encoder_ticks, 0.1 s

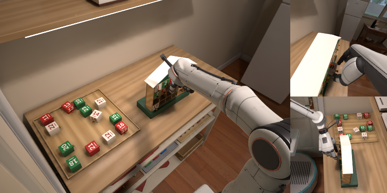R joints 16 -3 114 -57 53 91, 580 -249 184, 37 1 -93, 2 -100 0, 26, tips 20 34 177, 22 98 178, 9 64 89, -15 61 80, -31 59 72. Torso joints 448. Base. Camera 89 345 852, 55 -44 -71, -58 -81 6
2234,2018,3347,1399,2651,3082,26,20,34,177,22,98,178,9,64,89,-15,61,80,-31,59,72,448,0,0,2048

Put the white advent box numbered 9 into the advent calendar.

2251,1988,3366,1438,2665,3077,34,20,26,177,22,106,178,9,63,94,-15,61,83,-31,59,75,448,0,0,2048
